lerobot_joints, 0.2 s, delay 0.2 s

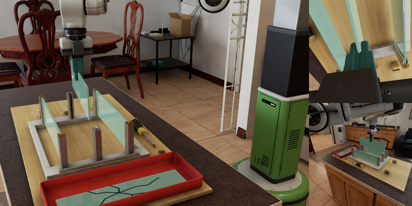R joints 39 100 -101 105 97 -77 -21, 868 42 239, 0 0 -100, 100 -9 0, 5. Torso joints 564. Base. Camera 1111 1123 551, -40 -85 -35, -90 43 1
{"j1.pos": 39.3, "j2.pos": 100.0, "j3.pos": -100.8, "j4.pos": 105.3, "j5.pos": 97.1, "j6.pos": -77.2, "j7.pos": -20.8, "grip.pos": 5, "t1.pos": 563.9, "forward.pos": 0.0, "left.pos": 0.0, "turn_left.pos": 0.0}

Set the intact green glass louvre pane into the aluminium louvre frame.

{"j1.pos": 37.2, "j2.pos": 99.5, "j3.pos": -100.3, "j4.pos": 104.7, "j5.pos": 96.9, "j6.pos": -78.0, "j7.pos": -24.1, "grip.pos": 0, "t1.pos": 564.0, "forward.pos": 0.0, "left.pos": 0.0, "turn_left.pos": 0.0}
